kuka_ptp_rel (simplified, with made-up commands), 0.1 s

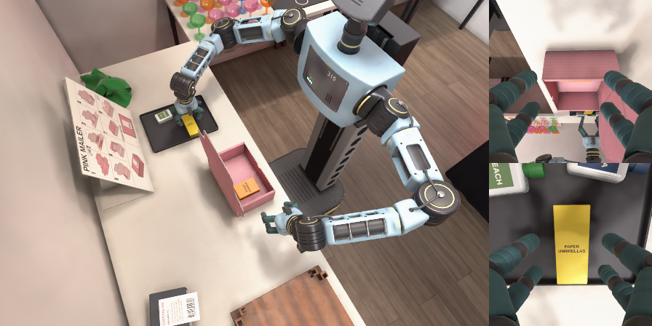R joints 62 47 -66 90 -115 98 42, 513 -287 889, -1 -15 -99, -100 8 0, 59, tips 18 -37 131, 19 38 131, -19 38 131, -19 -37 131. L joints 105 73 -114 98 -52 71 10, 451 270 970, -5 -57 -82, 100 -8 0, 63, tips 19 40 131, 19 -40 131, -19 -40 131, -19 41 132. Torso joints 700. Base. Camera 723 493 1886, -26 -42 -87, -86 50 2

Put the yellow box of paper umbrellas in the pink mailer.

R: PTP_REL {A1 -0.68, A2 -0.46, A3 -0.42, A4 -0.84, A5 -0.58, A6 -1.09, A7 -0.10}
R: GRIP(59.2)
L: GRIP(64.1)
